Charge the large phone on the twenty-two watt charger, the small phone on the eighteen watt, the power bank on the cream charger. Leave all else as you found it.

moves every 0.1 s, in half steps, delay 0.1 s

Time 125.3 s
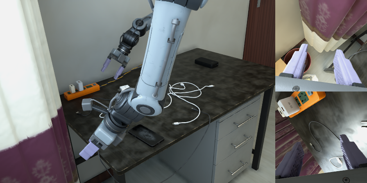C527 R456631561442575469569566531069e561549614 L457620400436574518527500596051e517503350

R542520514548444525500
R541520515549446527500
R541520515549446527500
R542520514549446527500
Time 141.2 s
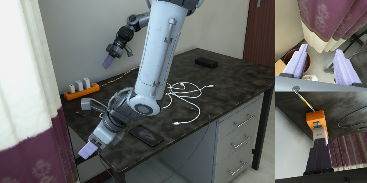C527 R448628584441571461555500417000e560557607 L455620403436574520529500596051e514503353

B498486459
B497482448
B496480440
B495478434
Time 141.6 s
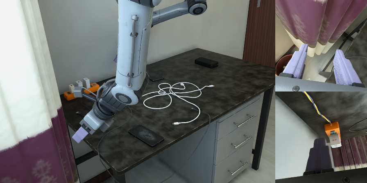C527 R467628607436571470542500409000e581557613 L446620427440574529544500590051e497503368

B495476429
B495475426
B495476425
B495476426
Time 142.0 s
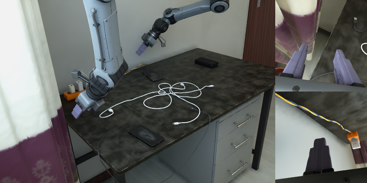C527 R496628632431571484523500403000e605557615 L440620460447574540560500580051e481503388

B495477430
B496479436
B497481443
B497484452
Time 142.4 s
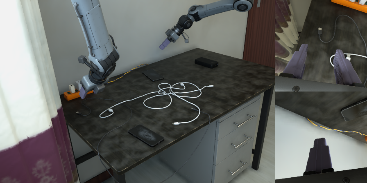C527 R535628653429571500500500400000e641556610 L442620498457574551577500564051e463503423

B498488463
B498492474
B499496486
hold
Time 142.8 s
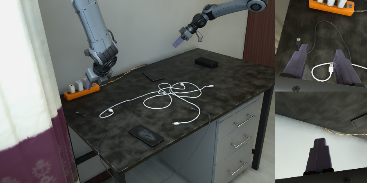C527 R550628658429571506492500400000e652557607 L444620511462574555582500557051e459503434

hold
hold
hold
hold
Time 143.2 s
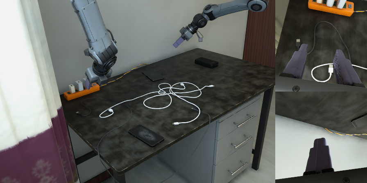C527 R550628658429571506492500400000e653557606 L444620511462574555582500557051e459503435

hold
hold
L485520496506494505485
L467546492513486511500
L451572486519478516500
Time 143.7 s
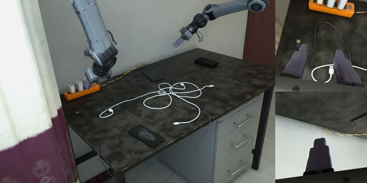C527 R550628658429571506492500400000e653557607 L442622511460573556581500558051e459506435

L437584481521474519500
L446574483518478519500
L461554486515482514500
L476532490509488509500
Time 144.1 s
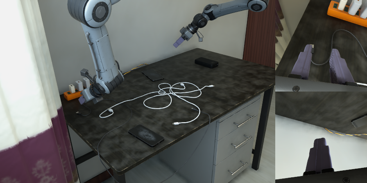C527 R551628658430571506492500400000e653557607 L430639507441557557570500572036e469533438

L486516495504494505500
hold
hold
hold
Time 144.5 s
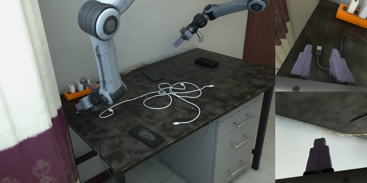C527 R550628658430571506492500400000e653557607 L427642506437553556567500575036e471536439

L490514510
L477528519
L471534525
L475536523
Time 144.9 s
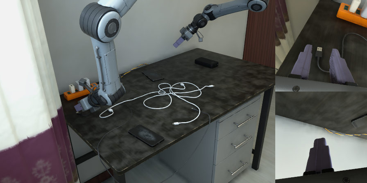C527 R550628658430571506492500400000e653557607 L424646509437553556567500575036e472541443

L485534513
L495528504
L500518500
L500510500
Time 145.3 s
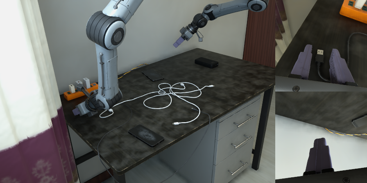C527 R550628658430571506492500400000e653557606 L421653512437553556567500575036e475547447

L500506500
hold
hold
L500502500500500500465
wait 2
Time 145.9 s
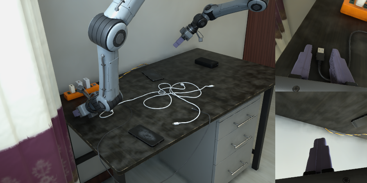C527 R550628658430571506492500400000e653557607 L421654512437553557567500575036e475547447

hold
hold
hold
hold
hold
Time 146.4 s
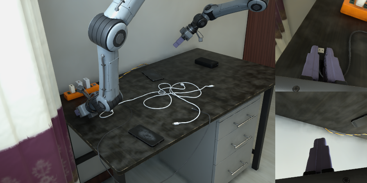C527 R550628658429571506492500400000e653557607 L421654512437553557567500575014e475547447

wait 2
L510488493
L515470487
L511436487
L501410494
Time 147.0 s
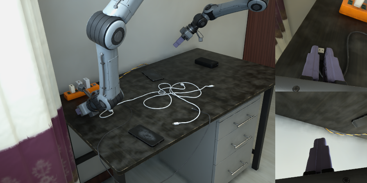C527 R551628658430571506492500400000e653557607 L423649510437553556566500575014e472540442

L497416500
L500440503
L502466503
L500482500
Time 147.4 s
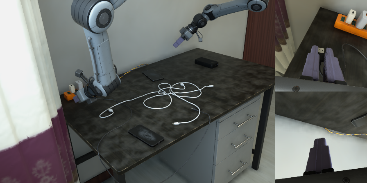C527 R550628658429571506492500400000e653557607 L423633510437553556567500575014e467528437

hold
hold
hold
B500501499
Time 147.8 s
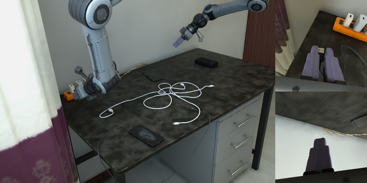C527 R550628658430571506492500400000e653557607 L423632510437553556567500575014e466528437

B500506491
B501516476
B501527459
B502535446
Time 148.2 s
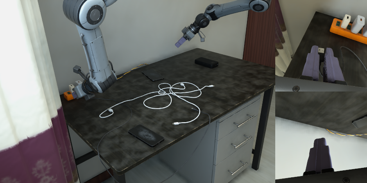C527 R556628656430571511485500401000e654556598 L418632517441553561571500570014e456528442

B503540438
B503542435
B502541438
B502536446
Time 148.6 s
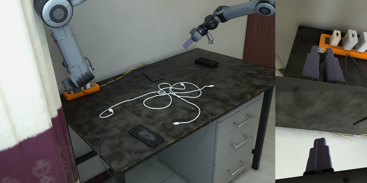C527 R566628650433571522468500405000e653557579 L407632536452553570582500557014e435528453

B502527458
B501516473
hold
hold
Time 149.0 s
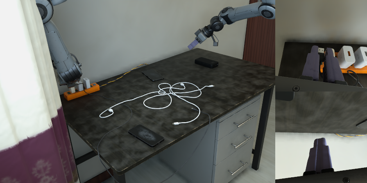C527 R572628645436571530458500409000e651557561 L401631550460553575588500547014e417528467

hold
hold
hold
hold
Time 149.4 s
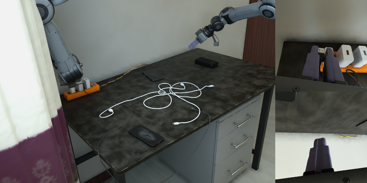C527 R573628645436571530458500409000e651557562 L402632549460553575588500547014e418528466

hold
R500500500502498499500 L500500500499498498500
R501496494511486492500 L497498500496490488500
R502492486520472483500 L493496500494480475500
R502490482531458475500 L491496501492472461500
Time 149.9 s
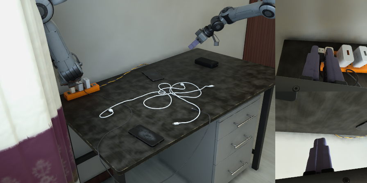C527 R573627644437572529465507407000e653555562 L402631549459557572585495552014e416524467

R505488479539448469500 L491496501488464452500
R505486476540444466500 L490494500485462449500
R505486476541444465500 L492492499487462448500
R504488478543442467500 L493492500487460448500
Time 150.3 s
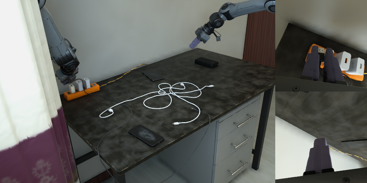C527 R574625639444578527508538408000e659549565 L400630549466576556563474573014e411513469

R505488476541442468500 L496494498485460449500
R505486479540444466500 L494494499485460449500
R505486479541444465500 L496492501487460448500
R505486479543444467500 L497490500487460448500
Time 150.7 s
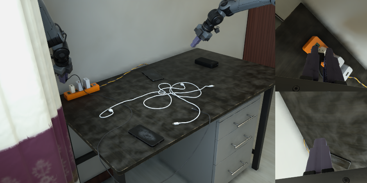C527 R575622635451582529550554433000e663544566 L399629549482589542530464589014e410509470

R505484479541444468500 L497490500486460446500
R505484479540444466500 L498490501487462448500
R503484480543444467500 L498488504487462448500
R503486480543442467500 L498486504485462449500
